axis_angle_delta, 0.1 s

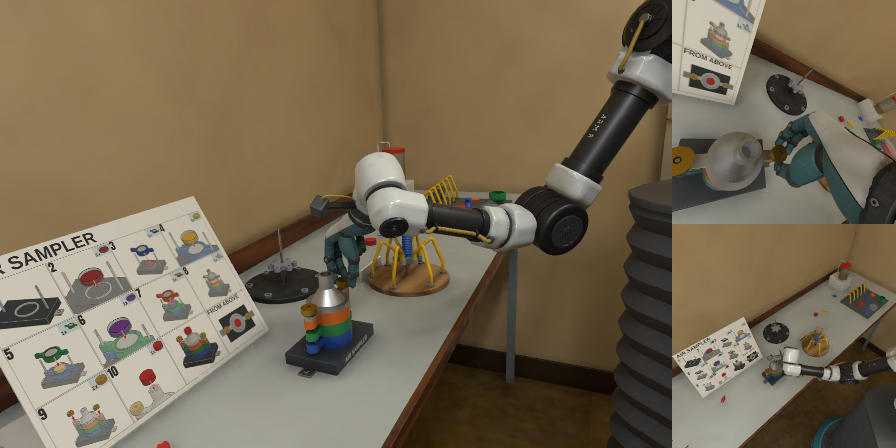R 482 -419 111, 0 0 -100, 14 -99 0, 17, tips 12 31 124, 25 65 126, 5 60 123, -10 43 56, -22 42 51. Base. Camera 796 372 461, -34 -90 -28, -92 38 -7

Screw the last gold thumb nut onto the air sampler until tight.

position: 0.1 0.0 0.0; rotation: 0.12 0.38 -0.92 0.9; gripper: 0.1; thumb: 1.4 2.4 -0.9; index: -0.4 -1.6 -0.5; middle: 0.0 -0.8 -0.4; ring: 0.0 0.0 0.0; little: 0.0 0.0 0.0
base: 0.0 0.0 0.0
